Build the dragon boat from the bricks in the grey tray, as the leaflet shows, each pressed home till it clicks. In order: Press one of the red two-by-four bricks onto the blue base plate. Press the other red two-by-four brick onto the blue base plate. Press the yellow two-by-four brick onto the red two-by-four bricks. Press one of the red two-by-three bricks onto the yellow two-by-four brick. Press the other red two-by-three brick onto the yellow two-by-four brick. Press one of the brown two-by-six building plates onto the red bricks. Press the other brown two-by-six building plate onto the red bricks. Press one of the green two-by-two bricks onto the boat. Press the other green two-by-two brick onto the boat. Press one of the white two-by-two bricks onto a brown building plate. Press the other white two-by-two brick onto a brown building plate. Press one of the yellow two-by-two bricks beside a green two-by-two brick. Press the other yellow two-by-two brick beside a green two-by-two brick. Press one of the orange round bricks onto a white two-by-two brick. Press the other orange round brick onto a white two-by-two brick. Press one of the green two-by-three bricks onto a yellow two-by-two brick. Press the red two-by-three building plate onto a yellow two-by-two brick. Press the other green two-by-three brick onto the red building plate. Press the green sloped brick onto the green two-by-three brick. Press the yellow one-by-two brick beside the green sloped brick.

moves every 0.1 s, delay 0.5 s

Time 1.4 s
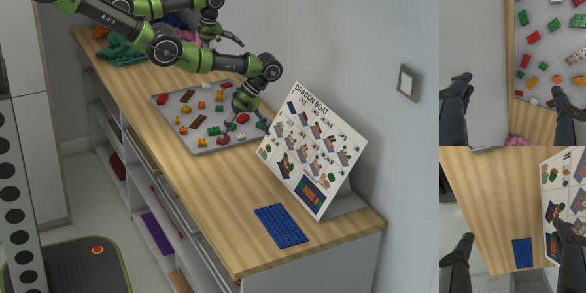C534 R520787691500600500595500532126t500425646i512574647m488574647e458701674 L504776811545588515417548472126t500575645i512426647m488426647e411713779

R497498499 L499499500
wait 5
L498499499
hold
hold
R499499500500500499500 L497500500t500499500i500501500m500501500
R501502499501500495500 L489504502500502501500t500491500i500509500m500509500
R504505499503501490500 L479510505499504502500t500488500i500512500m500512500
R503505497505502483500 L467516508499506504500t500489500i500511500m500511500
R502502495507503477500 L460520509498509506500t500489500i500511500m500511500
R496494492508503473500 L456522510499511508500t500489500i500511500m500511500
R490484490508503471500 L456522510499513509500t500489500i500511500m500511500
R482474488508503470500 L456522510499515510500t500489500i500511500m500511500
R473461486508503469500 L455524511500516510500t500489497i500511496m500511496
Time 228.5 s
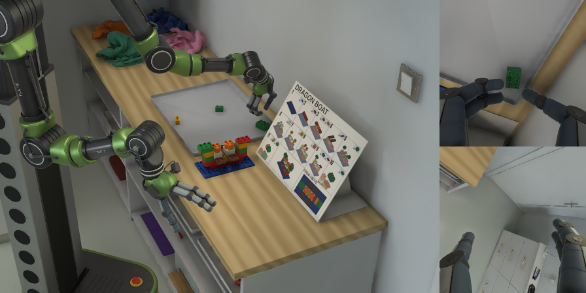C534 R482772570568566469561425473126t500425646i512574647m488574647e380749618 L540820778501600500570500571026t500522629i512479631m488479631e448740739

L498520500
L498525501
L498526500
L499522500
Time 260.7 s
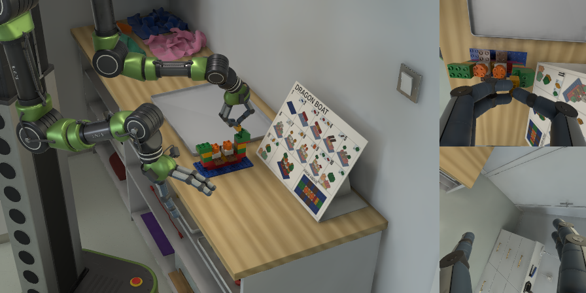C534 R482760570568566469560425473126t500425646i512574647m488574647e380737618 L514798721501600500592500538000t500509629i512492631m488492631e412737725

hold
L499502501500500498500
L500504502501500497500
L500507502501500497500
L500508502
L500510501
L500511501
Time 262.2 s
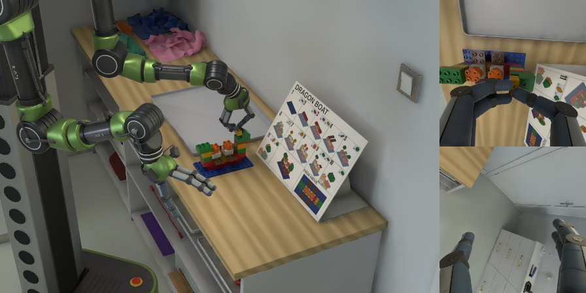C534 R482760570568566469561425473126t500425646i512574647m488574647e380737618 L515803722503600501592497538000t500509629i512492631m488492631e411737725

L500501499
hold
L500502499
L499503500
L499503500
L499503501
L499504501
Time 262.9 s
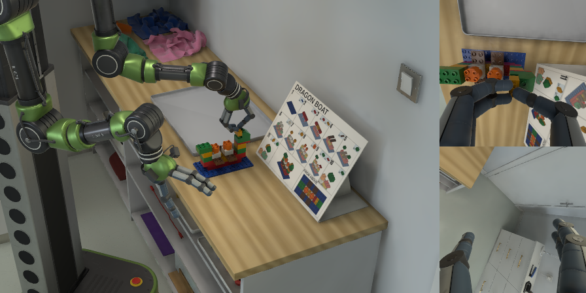C534 R482760570568566469560425473126t500425646i512574647m488574647e380737618 L515804722503600501592497538000t500509629i512492631m488492631e412737725

L498506501
L497508501500499501500
L496509501t500495497m500503499
L496509501i500504498
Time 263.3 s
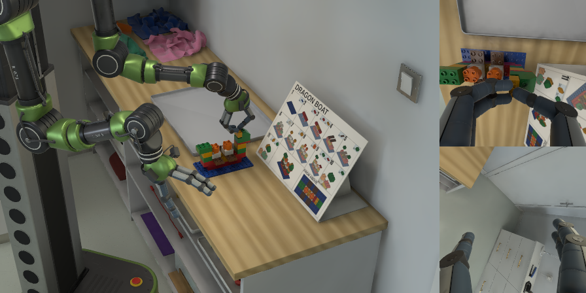C534 R482760570568566469560425473126t500425646i512574647m488574647e380737618 L515805722503600501592497538000t500509629i512492630m488492631e412737725

hold
Lm500504498
hold
hold
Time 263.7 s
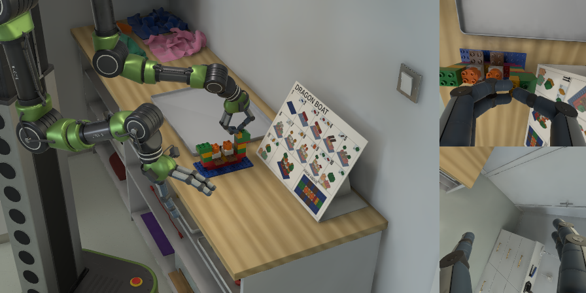C534 R482760570568566469560425473126t500425646i512574647m488574647e380737618 L515806722503600501592497539000t500508629i512491630m488492631e412737725

L496504500t500497499i500502499m500502499
L496501500t500500501i500501500m500501500
L496499500499500500500t500501500i500499500m500499500
L497497500
L498496500
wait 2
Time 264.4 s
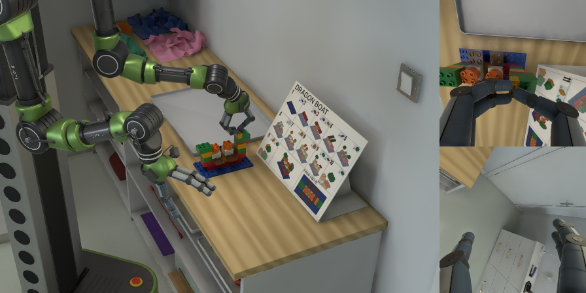C534 R482760570568566469560425473126t500425646i512574647m488574647e380737618 L515806722503600501592496539000t500509628i512491630m488492630e412737725

hold
hold
hold
hold
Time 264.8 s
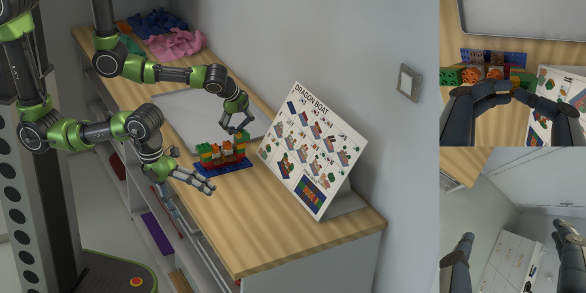C534 R482760570568566469561425473126t500425646i512574647m488574647e380737618 L514806722503600500592497539002t500510628i512491630m488491630e411737725

L499497500
L499495500m500499500
L499493500t500501501
L499490500
L499485500
L499481500
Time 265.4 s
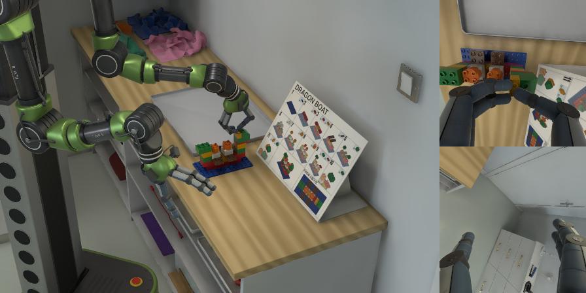C534 R482760570568566469560425473126t500425646i512574647m488574647e380737618 L514805722503600500592497539002t500510628i512491630m488491630e411737725

L499485500
hold
hold
hold
